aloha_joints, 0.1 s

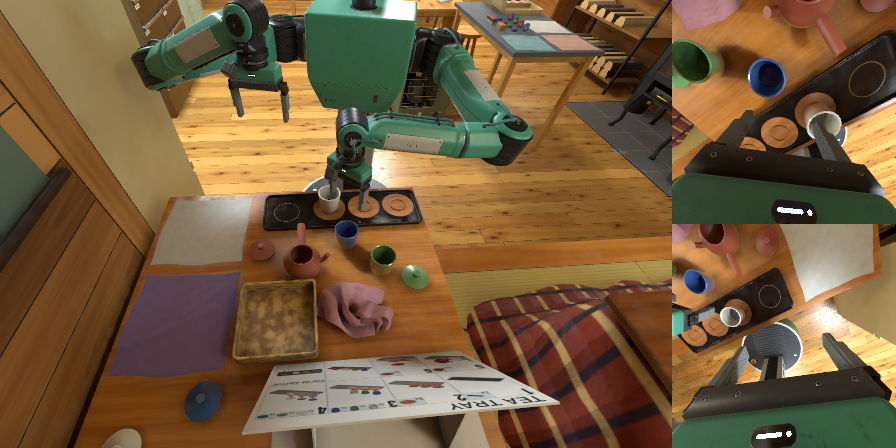R joints 89 44 -60 119 -76 115 -102, 461 -197 313, 0 0 -100, 0 -100 0, 110. L joints 82 24 -82 103 84 -97 48, 537 41 140, 0 0 -100, -50 -87 0, 90. Torso joints 527. Base. Camera 1134 102 725, -64 -10 -76, -17 98 2
[1.436, 0.424, -1.424, 1.806, 1.471, -1.690, 0.846, 0.81, 1.549, 0.775, -1.051, 2.084, -1.323, 2.014, -1.782, 1.00, 0.527, 0.000, 0.000, 0.000]

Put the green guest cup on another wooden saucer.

[1.449, 0.469, -1.435, 1.751, 1.474, -1.672, 0.749, 0.81, 1.551, 0.775, -1.050, 2.083, -1.321, 2.015, -1.781, 1.00, 0.526, 0.000, 0.000, 0.000]
